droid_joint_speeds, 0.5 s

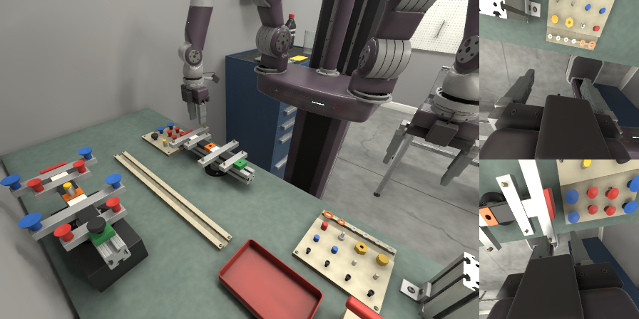R joints 18 19 33 107 1 21 -19, 372 -287 119, 0 1 -100, 1 -100 -1, 43. L joints 35 6 25 113 0 36 -35, 320 370 219, 0 1 -100, 0 -100 -1, 94. Torso joints 740. Base. Camera 837 317 501, -61 -51 -61, -66 75 3

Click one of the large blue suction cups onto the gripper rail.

[0.17, 0.33, 0.06, -0.26, 0.00, -0.14, -0.17, 0.55, 0.00, 0.00, 0.00, 0.00, 0.00, 0.00, 0.00, 0.00, 0.000, 0.000, 0.000, 0.000]
